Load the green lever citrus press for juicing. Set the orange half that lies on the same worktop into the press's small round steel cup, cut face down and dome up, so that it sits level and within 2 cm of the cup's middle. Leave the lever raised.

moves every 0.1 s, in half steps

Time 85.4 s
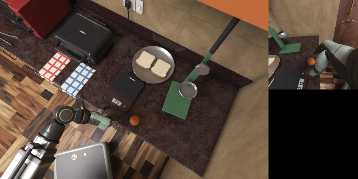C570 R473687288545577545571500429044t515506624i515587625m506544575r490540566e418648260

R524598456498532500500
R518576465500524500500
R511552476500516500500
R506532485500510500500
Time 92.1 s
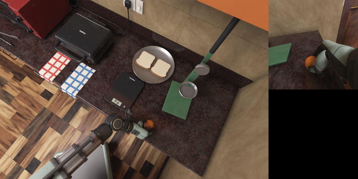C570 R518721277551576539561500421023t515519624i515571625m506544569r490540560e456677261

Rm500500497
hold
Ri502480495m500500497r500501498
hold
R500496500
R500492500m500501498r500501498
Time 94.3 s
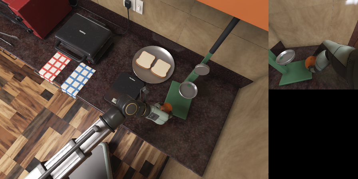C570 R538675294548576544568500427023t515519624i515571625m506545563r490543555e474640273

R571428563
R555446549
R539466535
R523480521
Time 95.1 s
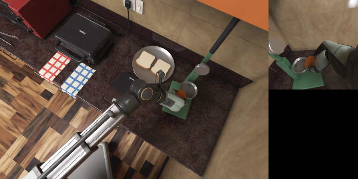C570 R550664304547576545570499428023t515519624i515571625m506545563r490543555e486631283

hold
R511500511
R525502523502498500500
R547508538
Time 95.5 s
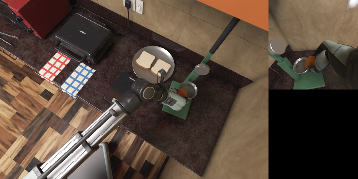C570 R552664306547575546570500429023t515519624i515571625m506545563r490543555e488631284

R561514546
R567528550
R563540548
R547550538
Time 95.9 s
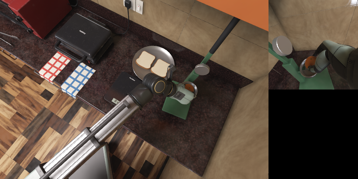C570 R563669314547575546570500429023t515519624i515571625m506545563r490543555e498634291

R532552526
R518548514
R509540507500498500500
R503530504
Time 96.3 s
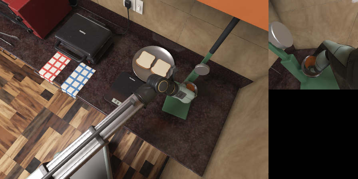C570 R567677316547575547571500429023t515519624i515571625m506545563r490543555e502642294

R500520502
R498514502
R498508502
hold
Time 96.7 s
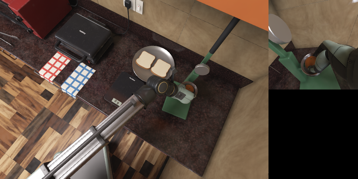C570 R567680317546575547571500430023t515519624i515571625m506545563r490543555e503644294

hold
R498498500
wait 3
Rt500515497i502485496
R498496500t500505499i501495499
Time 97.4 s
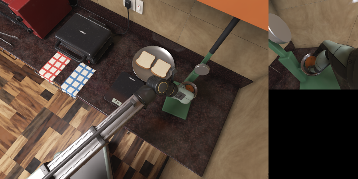C570 R567680317546575547571500430024t514519624i515571625m506545563r490543555e503645294

Rt500499500i500501500
hold
Rt501500500
R498496502t501500500i500501500
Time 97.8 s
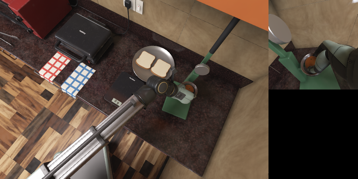C570 R567680316546575547571500430027t515517624i514573625m506545563r490543555e502644294

R498484500t500498500i500503500
R496472499m500500501r500500501
R491456493t500495500i500505500m500499503r500499503
R484444488t500499500i500502500m500500506r500499505
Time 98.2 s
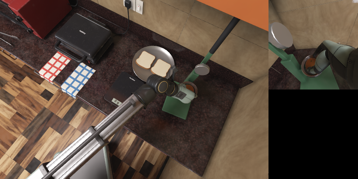C570 R566675316546575547571500430032t515514624i514577625m506544565r490542557e502641294

R470432474t500497500i500504500m500500506r500499505
R456424457t500495500i500506500m500500506r500499506
R440428441t500491500i500510500m500499505r500499505
R428436431t500489500i500511500r500499504
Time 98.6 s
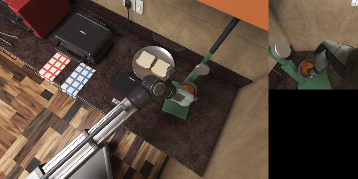C570 R559664309546575547571500430042t515507625i514586626m506543573r490541565e496632288

R428450431t500491500i500509500m500500502
R435464436
R451476452
R465486466
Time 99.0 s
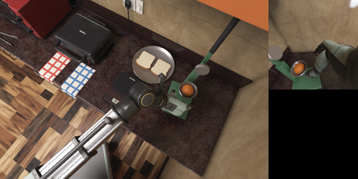C570 R549658299546575547571500430053t515500624i514593625m506544574r490540566e486626277

R480494483
Ri501501500
R496498499
hold
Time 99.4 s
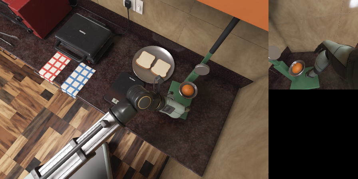C570 R547658297546575547571500430054t515500624i515593626m506544574r490540566e483626275

hold
hold
hold
hold
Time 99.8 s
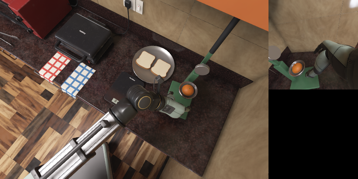C570 R547658297546575547571500430054t515500624i515593626m506544574r490540566e483626275

hold
hold
hold
hold
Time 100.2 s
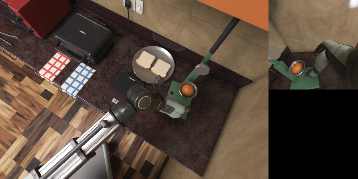C570 R547658297546575547571500430054t515500624i515593626m506544574r490540566e483626275

done
